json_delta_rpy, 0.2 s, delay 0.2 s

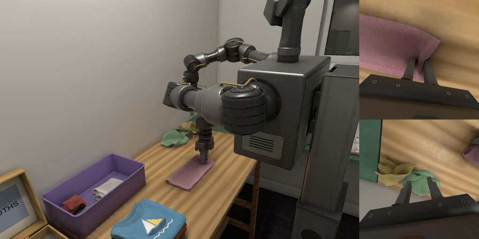R 615 -260 186, 0 0 -100, -65 76 0, 41. L 413 -81 16, -1 9 -100, 9 -99 -9, 22. Base. Camera -161 784 662, 59 -71 -37, -78 -63 -4

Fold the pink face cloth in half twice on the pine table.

{"left": {"position": {"x": -0.3, "y": 1.9, "z": 0.2}, "rotation": {"roll": -0.1, "pitch": 0.1, "yaw": 0.0}, "grip": 0.13}}
